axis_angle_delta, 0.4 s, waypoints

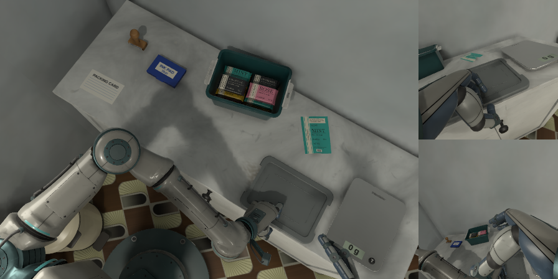R 404 -223 407, 10 83 -54, 99 -3 13, 93, tips 15 -10 122, 21 103 119, 4 105 123, -13 105 119, -28 101 98. L 487 -191 13, 8 -42 -91, -99 -12 -4, 13, tips 18 -25 105, 17 -71 105, 7 -36 87, -8 -31 78, -19 -32 70. Camera 341 -68 1010, 22 17 -96, 62 -78 0

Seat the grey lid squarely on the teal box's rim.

right position: 0.0 0.0 0.0
left position: 0.0 0.0 -0.9; gripper: 1.3; thumb: 0.0 0.0 0.0; index: 0.0 0.0 0.0; middle: 0.0 0.0 0.0; ring: 0.0 0.0 -0.1; little: 0.1 -0.1 0.0
